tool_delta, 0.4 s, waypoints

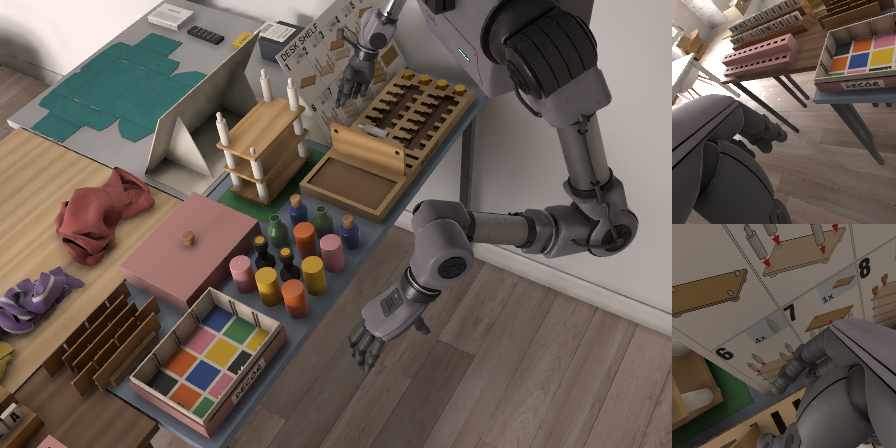R -101 1241 1537, -37 58 -73, -17 73 67, 20, tips 15 22 124, 23 71 126, 5 43 74, -11 40 66, -27 38 59. L -7 1055 671, 8 100 -5, 97 -7 23, 96, tips 15 12 123, 26 -105 124, 5 -106 125, -16 -106 122, -40 -102 103. Base. Camera 1377, -7 75 66, 100 9 0

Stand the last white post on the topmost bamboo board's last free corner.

R469511498478471536501t500500500i500501500m500500499r500500500l500500500 L500500500t500500500 B500500500
